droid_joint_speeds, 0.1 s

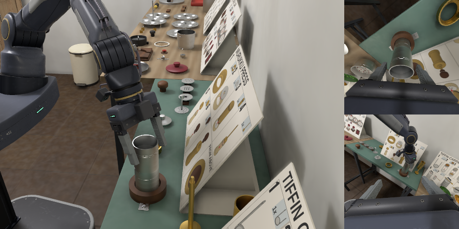R joints 35 -29 -6 146 62 50 37, 316 -232 283, 78 45 -44, 62 -70 37, 110. L joints -28 65 9 59 -38 48 27, 622 -127 129, 36 -16 -92, 40 91 0, 80. Torso joints 533. Base. Camera 845 -669 567, -25 82 -51, 96 29 0

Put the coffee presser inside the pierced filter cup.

[0.00, -0.01, -0.01, 0.00, 0.00, 0.01, 0.00, 0.00, -0.05, -0.22, 0.04, 0.04, 0.06, 0.19, -0.04, 0.27, 0.001, 0.000, 0.000, 0.00]
